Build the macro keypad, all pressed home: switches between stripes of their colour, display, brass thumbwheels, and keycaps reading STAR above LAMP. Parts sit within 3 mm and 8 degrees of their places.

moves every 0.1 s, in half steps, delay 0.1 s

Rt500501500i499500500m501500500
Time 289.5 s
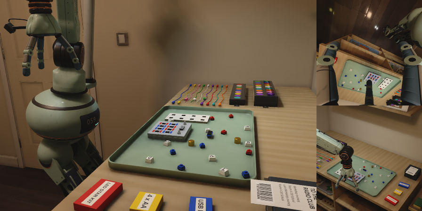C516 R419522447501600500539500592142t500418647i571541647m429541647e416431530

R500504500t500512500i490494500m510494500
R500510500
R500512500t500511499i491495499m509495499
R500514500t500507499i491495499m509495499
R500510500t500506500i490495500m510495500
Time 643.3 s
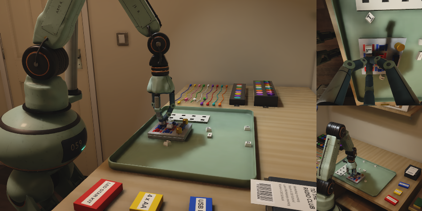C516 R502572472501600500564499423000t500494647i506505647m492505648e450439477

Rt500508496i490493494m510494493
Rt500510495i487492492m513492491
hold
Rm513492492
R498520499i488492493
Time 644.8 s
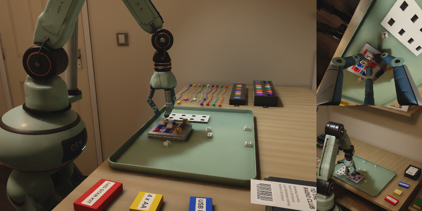C516 R504569479500600500599500487030t500477646i520511646m480512646e450439479

R512500530500406500500
R510500532502408501500
R512500533502408501500
R513504531500408500500
R511518527500416500500
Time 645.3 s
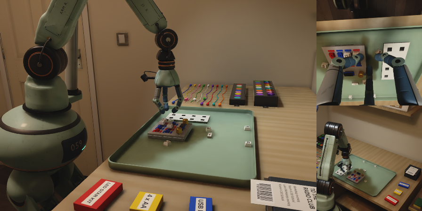C516 R508569488500600500573500568030t500477646i520512646m480512647e452440482

R509530523500428500500
R507530516500448500500
R504524511500468500500
R501514506501486498500
hold
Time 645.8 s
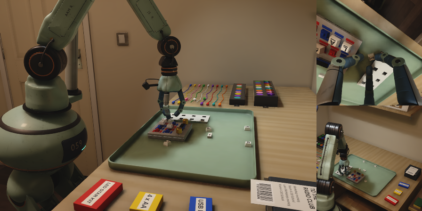C516 R510576493500600500530500595030t500477646i520512646m480512647e458444485

hold
hold
hold
R503514500
R504526498499502502500
R504524498
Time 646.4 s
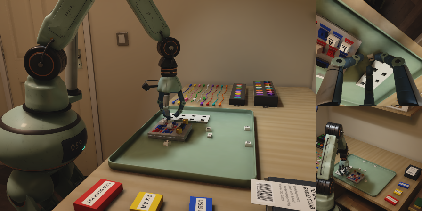C516 R510577493500600500530500595030t500477646i520512646m480512647e459445485

R501516498t500505500i496498500m504497500
R498508499
Ri496498500m504497500
Rt500505500i496497500m505498500
Rt500505500i496497500m505498500
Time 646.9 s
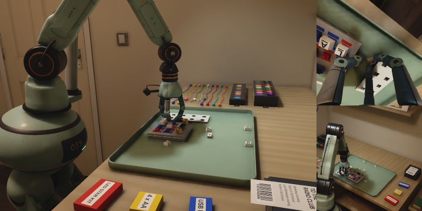C516 R510581492500600500531500595023t500481646i517510647m483509647e462447485

Ri499500500m501500500
Rt500505500i500501499
Rt500505500
hold
Rt500501499i496498499m505497498
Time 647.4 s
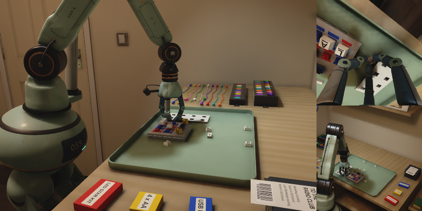C516 R510581492500600500531500595017t500488647i517509647m484509647e462447485

Rt500503497i491494496m509494495
hold
Rt500505498i492496497m508496497
Ri492498497
Rt500503499i494500498m505498498
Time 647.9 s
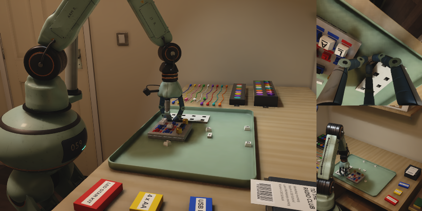C516 R510581493500600500530500595014t500488646i516507646m486508646e462447485

R500494500i494499498m505497498
R502490501
R506492499500506500500
R512496495500516500500
R522500489500532500500
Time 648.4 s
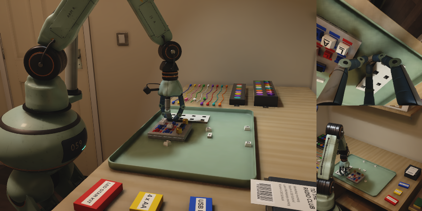C516 R511580493500600500532500595015t500488646i516508646m485508647e461446485

R533500485500546500500
R541502482500558500500
R545500480500564500500
R546500478498568499500
R545500480498568499500t500504498i493498497m507496497
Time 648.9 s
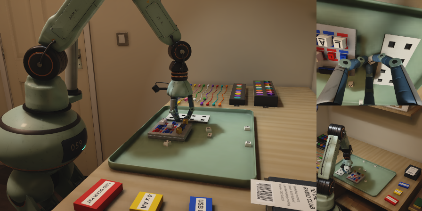C516 R520580488499600500571501571015t500488646i516508646m485508647e466450483

R545502480500568497500i492498497
R546500478500568497500m508495496
R546500478500568500500t500504498
R548500480500568500500
R541502482498560499500
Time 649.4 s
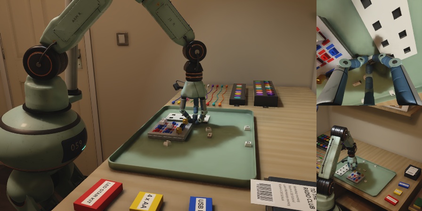C516 R533580482499600500599501513014t500489646i515508646m485508647e472456481

R535500485498552499500
R526500487501536498500
R515502491501522498500
R507504498t500502499i494499498m506497498
R503508500500504500500i496499498m504498498
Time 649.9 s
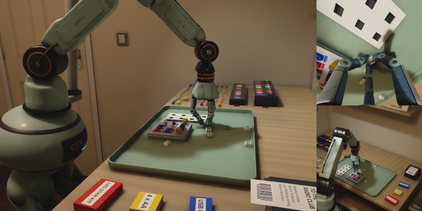C516 R541580478500600500596500471014t500489646i515508646m485508647e476461479

Rt500501500i498500500m501499500
Rt500499500i501500500m499500500
Rt500497500i503501500m497502500
Rt500495500i504502500m496503500
Rt500490500i507505500m494504499
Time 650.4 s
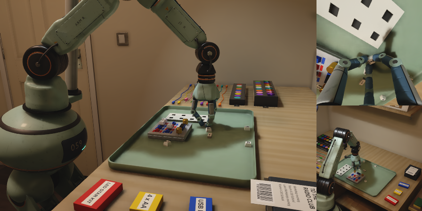C516 R542581478500600500595500469018t500487646i517509647m484509647e476461479

Ri503503500m497502499
Ri501501500
R499498502
R500484500
R500470500500502500500i499500500
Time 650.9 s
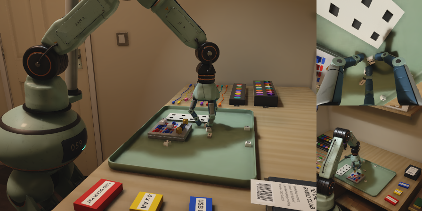C516 R541581478500600500595500469031t500477646i521512647m480512646e476461479

R501472498500516500500t500504499i495497498m504498499
R503484500500530500500t500499500i499500500m500501500
R507494498500550500500t500503499i496498498m504498499
R507498498498566499500t500499501i501501501m500500501
R505502497498568499500
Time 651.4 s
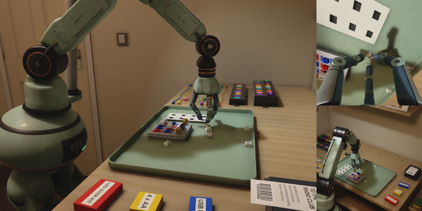C516 R542576478500600500586500448027t500478646i518511646m481511646e474459479

R505502497500562500500
R505502497500546500500m499500500
R504504498500528500500
R500502500500512500500
R500500500500504500500
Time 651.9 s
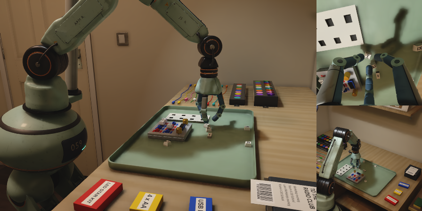C516 R544576477500600500551500414028t500478647i519511647m481511647e475460479

hold
hold
hold
R499502502500488500500
R497504503500476500500
R497508503500474500500
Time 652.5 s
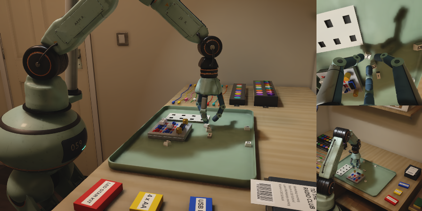C516 R544576477500600500553500415028t500478647i519511647m481511646e475460479

R497512500500478500500
R500518500500486500500
R500522500
R500518500
R500512500t500506500i496497500m504498500
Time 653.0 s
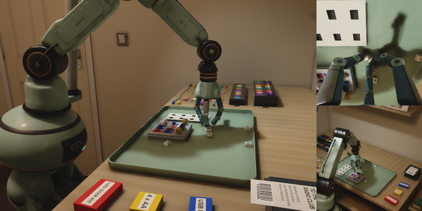C516 R543580478500600500566500425028t500478647i519511647m481511646e477462479

R500504500
Rt500506500i495497500m504498500
Rt500506500i495497500m504498500
Rt500506500i495497500m504498500
Rt500501499i498499499m501500499
